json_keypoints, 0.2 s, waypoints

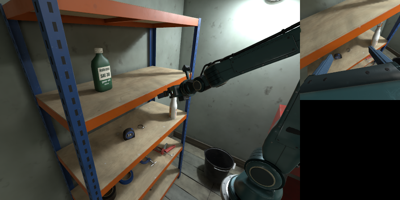R 403 -132 340, 79 -35 -51, -41 -91 0, 110. Camera 78 428 602, 57 -71 -42, -78 -63 0
{"arm": {"points": [308.3, -89.8, 400.4, 429.3, -72.8, 339.6, 376.4, -191.5, 340.0]}}

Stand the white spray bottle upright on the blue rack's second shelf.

{"arm": {"points": [331.7, -144.9, 326.6, 452.9, -156.3, 264.9, 374.0, -259.7, 266.0]}}
